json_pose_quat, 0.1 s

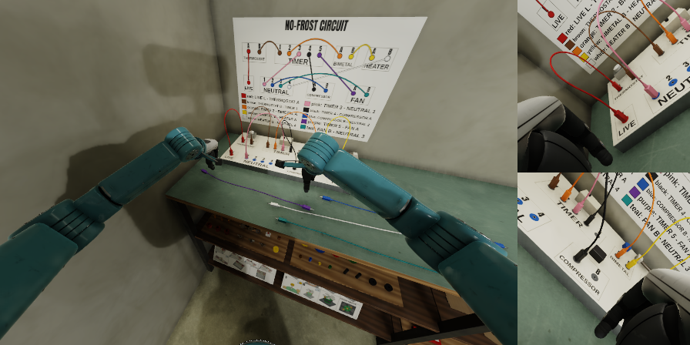R 568 -118 108, -4 -5 -100, 96 -29 -2, 13, tips 15 27 124, 16 67 125, 6 43 74. L 646 227 115, 21 6 -98, -98 3 -21, 14, tips 15 -27 125, 15 -67 126, 7 -43 74. Base. Camera 147 8 524, 74 7 -66, 10 -100 0
{"right": {"position": [0.568, -0.118, 0.108], "rotation": [0.011, 0.803, 0.594, -0.030], "gripper": 0.013, "thumb": [0.015, 0.027, 0.124], "index": [0.016, 0.067, 0.125], "middle": [0.006, 0.043, 0.074]}, "left": {"position": [0.646, 0.227, 0.115], "rotation": [0.097, -0.693, 0.712, -0.053], "gripper": 0.014, "thumb": [0.015, -0.027, 0.125], "index": [0.015, -0.067, 0.126], "middle": [0.007, -0.043, 0.074]}, "base": [0.000, 0.000, 0.000]}

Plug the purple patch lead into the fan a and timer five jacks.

{"right": {"position": [0.563, -0.120, 0.102], "rotation": [0.051, 0.802, 0.588, -0.090], "gripper": 0.014, "index": [0.016, 0.066, 0.125], "middle": [0.006, 0.044, 0.074]}, "left": {"position": [0.664, 0.249, 0.109], "rotation": [0.147, -0.659, 0.738, -0.003], "index": [0.015, -0.067, 0.125]}}
